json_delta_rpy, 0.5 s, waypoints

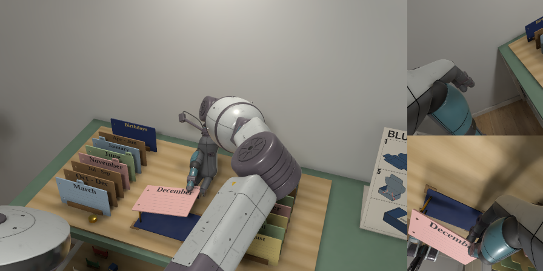R 683 -191 111, -99 14 -4, 1 -21 -98, 0, tips 21 49 153, 34 67 155, 9 68 154. L 632 493 243, 0 0 -100, -100 0 0, 119, tips 21 13 152, 30 -130 154, 6 -130 154. Base. Camera -190 -407 985, 78 16 -61, 21 -98 1

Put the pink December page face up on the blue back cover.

{"right": {"position": {"x": 0.0, "y": 0.0, "z": -16.0}, "rotation": {"roll": -0.2, "pitch": 0.2, "yaw": -0.3}, "thumb": {"thumb_x": 2.0, "thumb_y": 13.9, "thumb_z": -5.5}, "index": {"index_x": -1.6, "index_y": -7.8, "index_z": -2.8}, "middle": {"middle_x": -1.0, "middle_y": -5.6, "middle_z": -2.4}}, "left": {"position": {"x": 0.0, "y": -1.3, "z": 0.4}, "rotation": {"roll": 0.1, "pitch": 0.0, "yaw": 0.0}}, "base": {"forward": 0.1, "left": 0.5, "turn_left": 0.0}}
